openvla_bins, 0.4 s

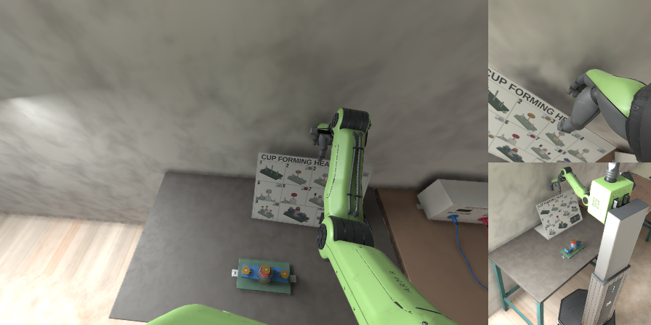R 263 -44 743, 0 68 73, 11 -73 68, 65, tips 15 7 125, 24 86 125, 6 88 125, -10 40 66. Base. Camera 868, 0 -62 -78

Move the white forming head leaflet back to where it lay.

113 172 90 99 117 122 173 128 128 128 128 128 128 127 127 129 128 128 128 128 128 128
